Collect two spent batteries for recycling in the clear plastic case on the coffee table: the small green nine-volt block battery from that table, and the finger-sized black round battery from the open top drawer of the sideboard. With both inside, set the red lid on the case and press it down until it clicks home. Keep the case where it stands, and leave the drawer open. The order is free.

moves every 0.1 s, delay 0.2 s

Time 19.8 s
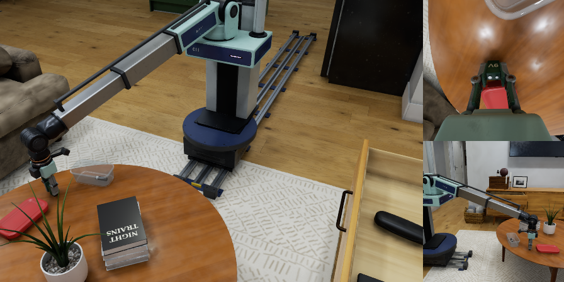C536 R351730483500600500584500446025e367667501

hold
R500488500
R501475501
R505460505500499500500
R511453510
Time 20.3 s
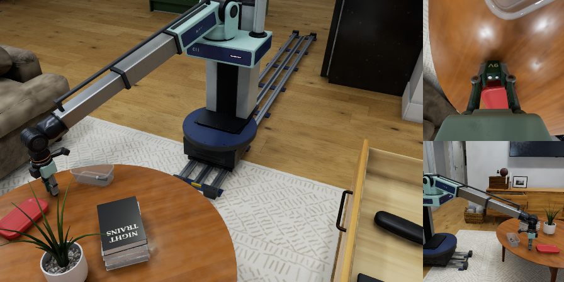C536 R351730483500600500584500446025e367666501

R521451519500497500500
R530454527500496500500
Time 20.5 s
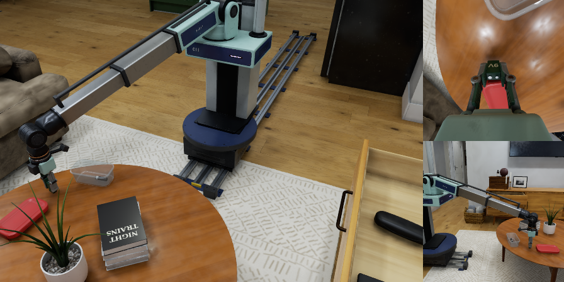C536 R351724483500600500584500446025e368662502

R537461534500495500500
R541467538500495500500
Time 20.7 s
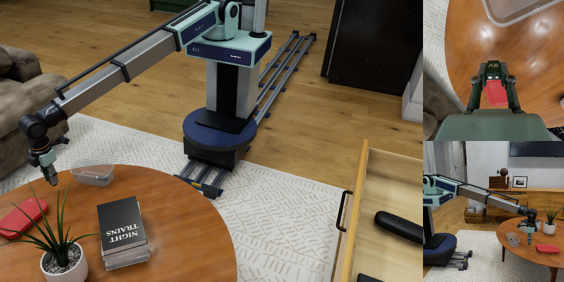C536 R354717486500600500585500447025e370654504

R541475538501495500500
R539481536500495500500
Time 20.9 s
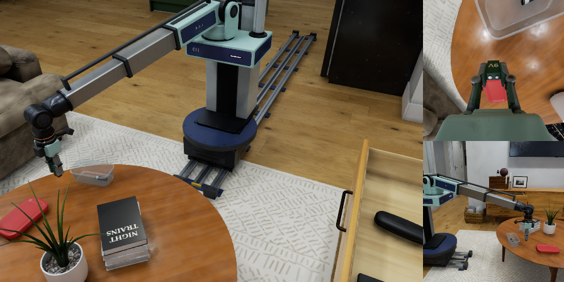C536 R359710490500600500586500450025e376648509

R533489531
R527497525
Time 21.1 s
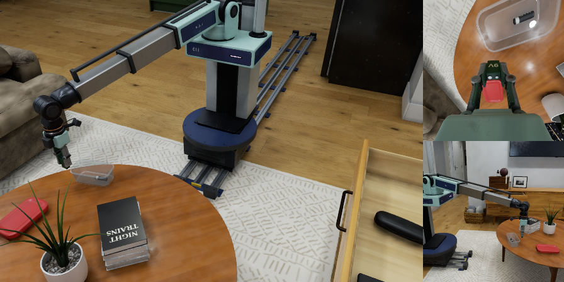C536 R366705497500600500588500452025e382644515

R518505516
R510510509
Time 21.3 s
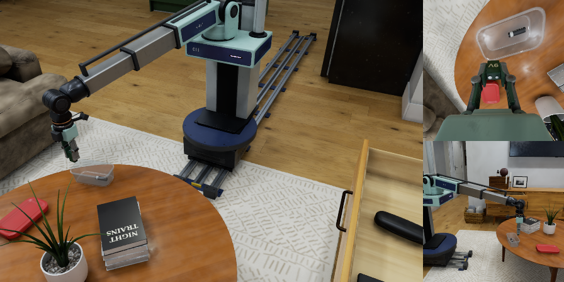C536 R371703502499600500589500454025e388642521

R504509503
R501506501
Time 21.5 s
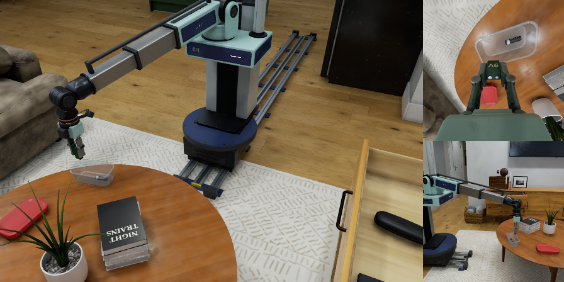C536 R375703505500600499589500454025e391642524

hold
hold
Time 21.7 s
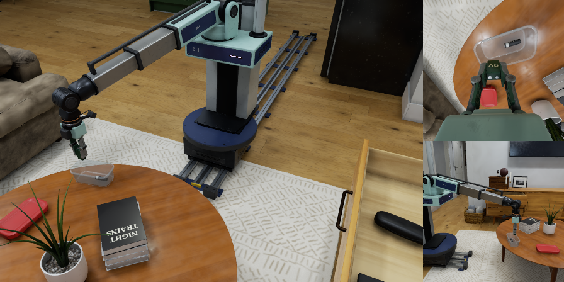C536 R376705506500600500589500455025e392643525

hold
R500509500
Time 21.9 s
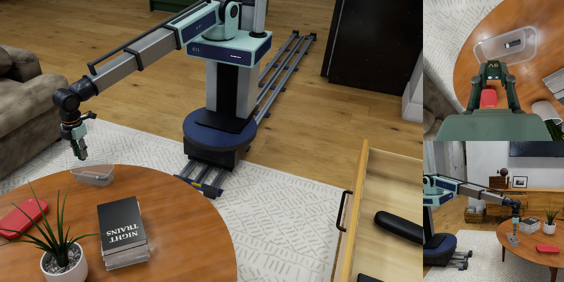C536 R376705506500600500589500455025e392644525

R500518501
R500529501
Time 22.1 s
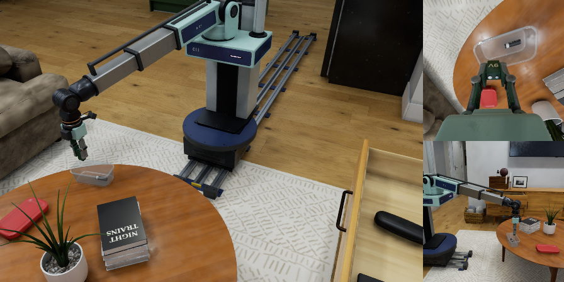C536 R376706506500600500589500455025e392644525

R499535501
R499538500
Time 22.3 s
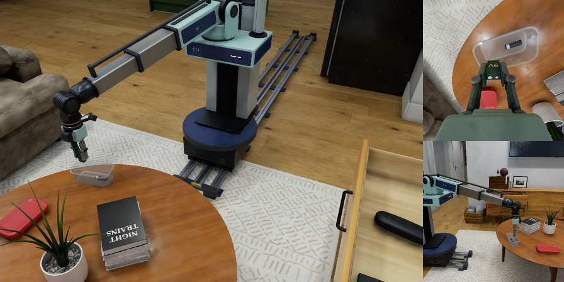C536 R376709506500600500589500454025e392646525

R500539500
R500536500
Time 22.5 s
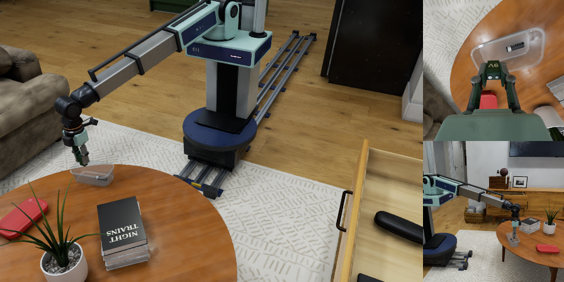C536 R376714507500600500589500454025e392650525

R500531500
R500525500
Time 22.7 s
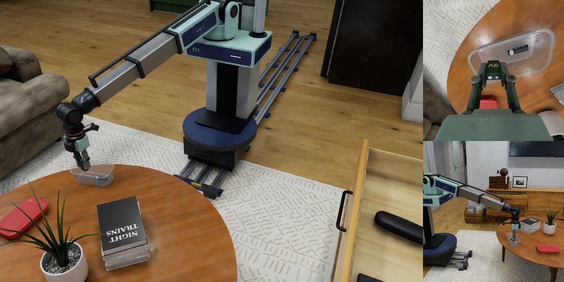C536 R376720506500600500589500455025e392656525

R500518500500500500510
hold
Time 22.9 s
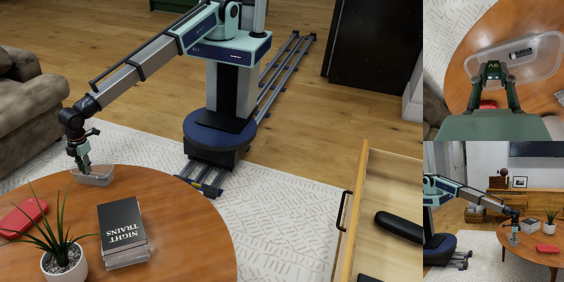C536 R376725507500600500589500455025e392661525

R500506500
R500502500
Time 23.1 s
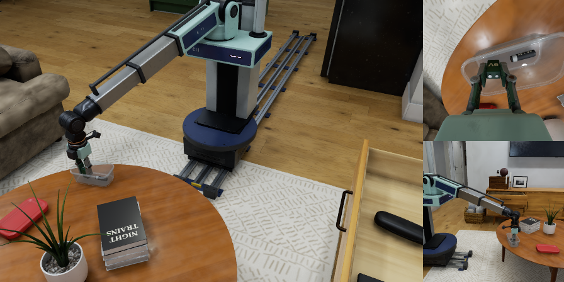C536 R376728507500600500589500455033e392664525

hold
hold
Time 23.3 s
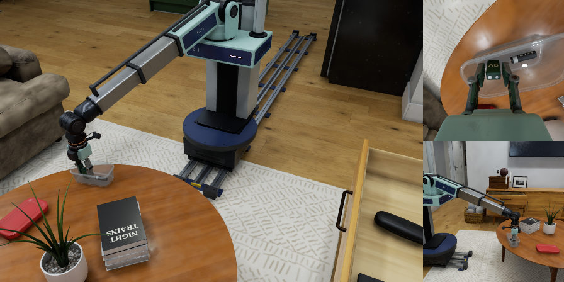C536 R376729507500600500589500455035e392665525

R500487500
R500473500
R498458498
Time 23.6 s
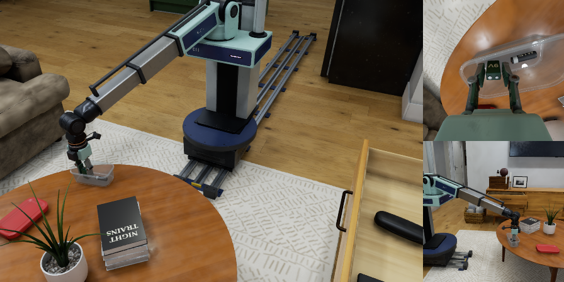C536 R376729507500600500589500454035e392665525

R494451494500499500504
R484452481
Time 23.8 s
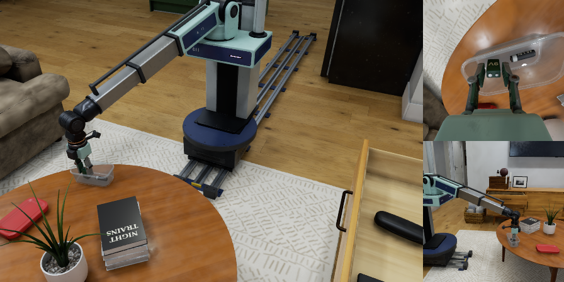C536 R376726506500600500589500454035e392662525

R473458469501499500514
R463471457501499500500
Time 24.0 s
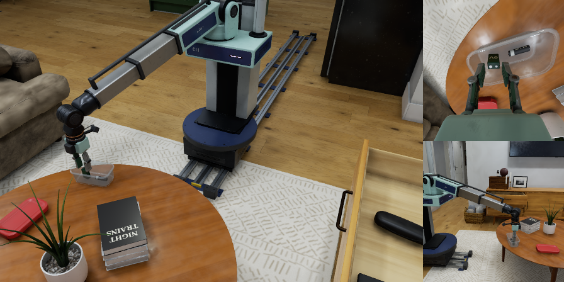C536 R375719506500600500589500455035e391656524

R457482451500498500510
R454492448500498500500
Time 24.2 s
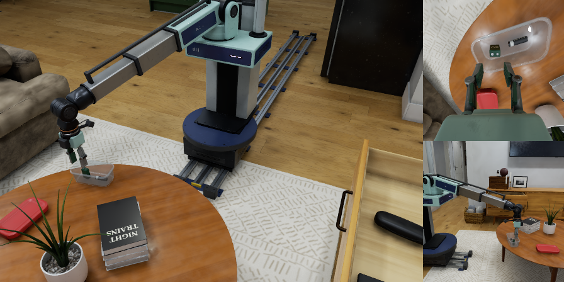C536 R372712502500600500589500455048e388649521

R454499447500498500508
R456505450
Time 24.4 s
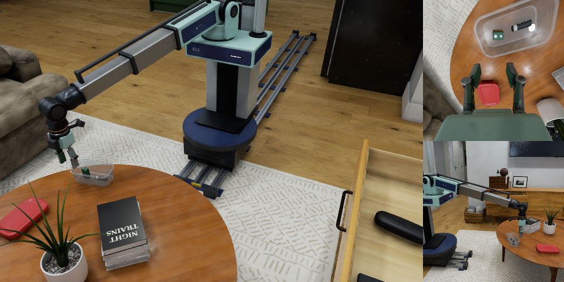C536 R365708495500600500590500456058e382646513

R460510454500498500500
R469517465
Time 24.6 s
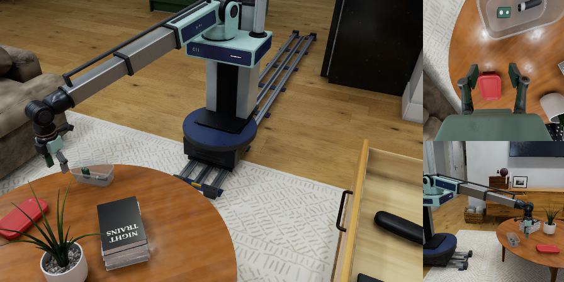C536 R358707486500600500590500457066e375646505

R478522475
R488523486
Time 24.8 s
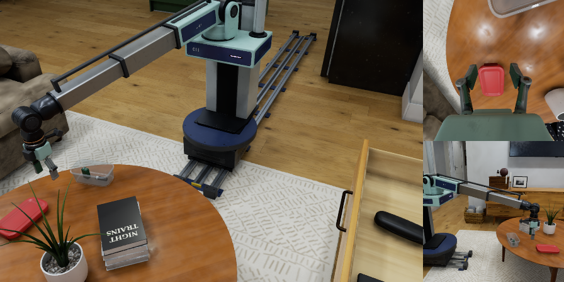C536 R352709479500600501591500458066e368647497

R494520493499500500503
R498514497
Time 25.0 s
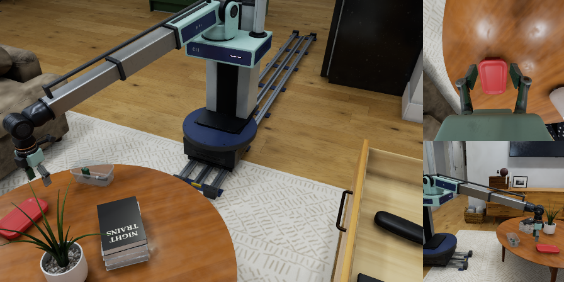C536 R347712474500600501591500458066e364650492

R499509499
hold
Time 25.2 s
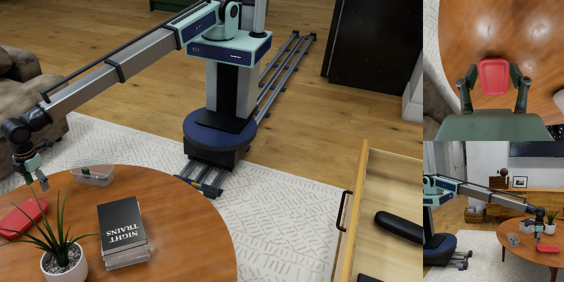C536 R346715472500600500591500459066e362653491

R500502500
hold
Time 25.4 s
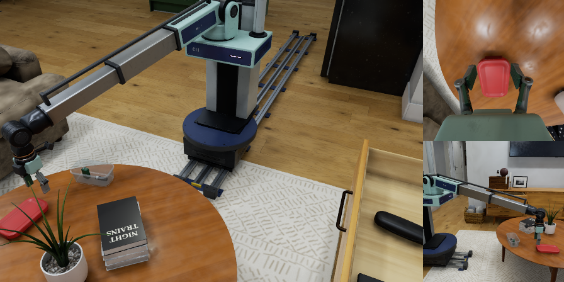C536 R346717472500600500591500459069e362655491

hold
hold
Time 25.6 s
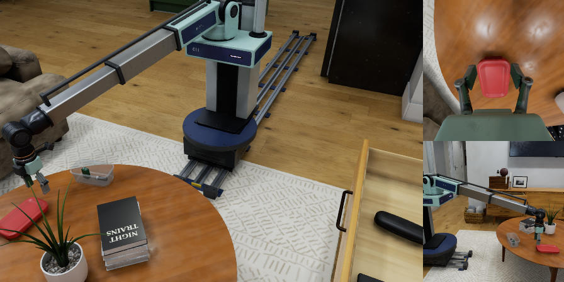C536 R346717472500600500591500459069e362655491

hold
R500511500500500500497
R500523500500500500496
R500534500
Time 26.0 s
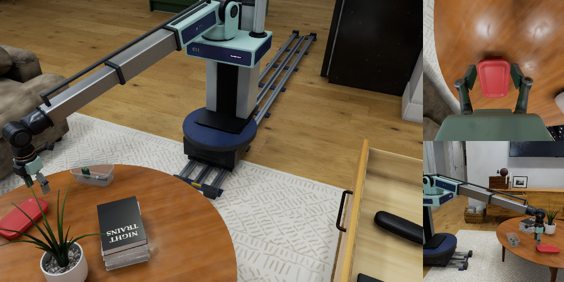C536 R346717472500600500591500458069e362656491

R500537500
R500532500
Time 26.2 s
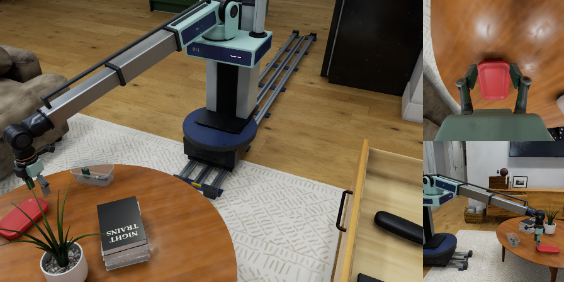C536 R346721472500600500591500458065e362658491

R500525501
R500516500
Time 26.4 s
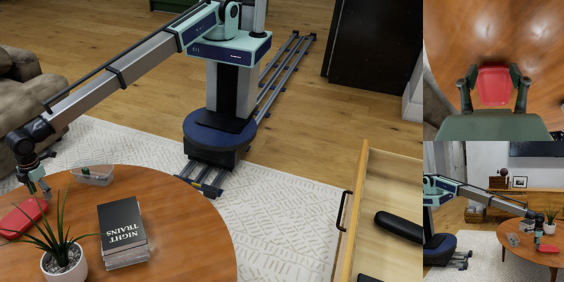C536 R346727472500600500591500458065e362663491

R500510500
R500506500
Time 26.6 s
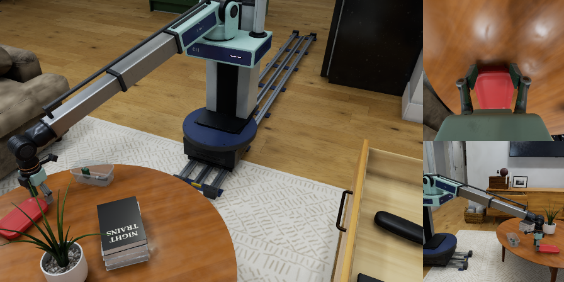C536 R346731472500600500591500458065e362667490

hold
hold
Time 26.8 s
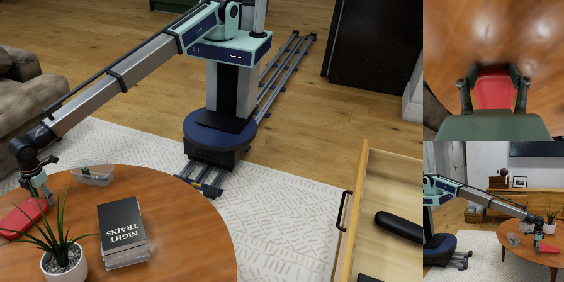C536 R346733472500600500591500458065e362669491

hold
hold
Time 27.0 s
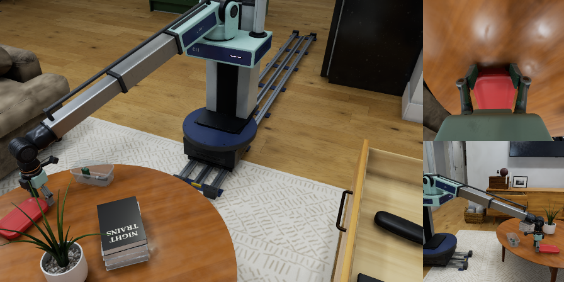C536 R346733472500600500591500459065e362670491

R500500500500500500471
hold
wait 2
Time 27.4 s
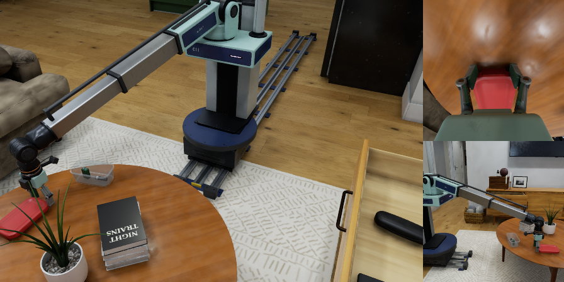C536 R346733472500600500591500458065e362670491

hold
hold
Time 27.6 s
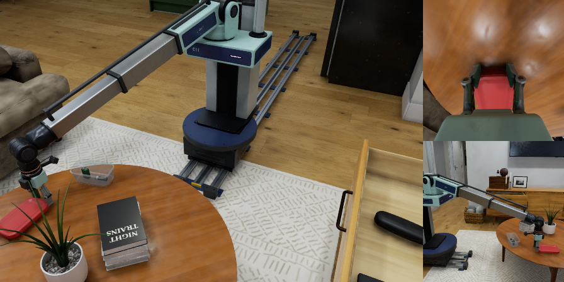C536 R346733472500600500591500459049e362670491

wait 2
R501486500
R502472501500501500500
R507460503499507501500
